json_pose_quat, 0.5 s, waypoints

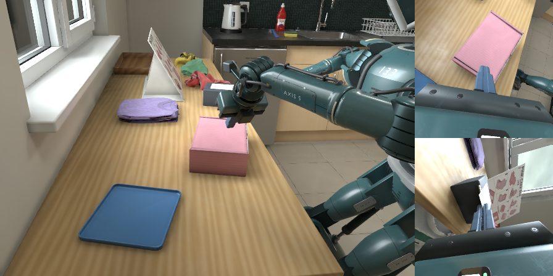R 489 -472 78, 98 -5 -18, 18 0 98, 2. L 511 128 161, 23 -58 -78, -93 -38 1, 0. Base. Camera 521 907 488, 6 -90 -43, -100 -8 4
{"right": {"position": [0.489, -0.472, 0.078], "rotation": [0.465, 0.554, 0.530, 0.442], "gripper": 0.002}, "left": {"position": [0.511, 0.128, 0.161], "rotation": [0.188, 0.783, -0.526, 0.273], "gripper": 0.000}, "base": [0.000, 0.000, 0.000]}

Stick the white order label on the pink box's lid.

{"right": {"position": [0.490, -0.472, 0.078], "rotation": [0.470, 0.552, 0.531, 0.439], "gripper": 0.000}, "left": {"position": [0.511, 0.127, 0.160]}}
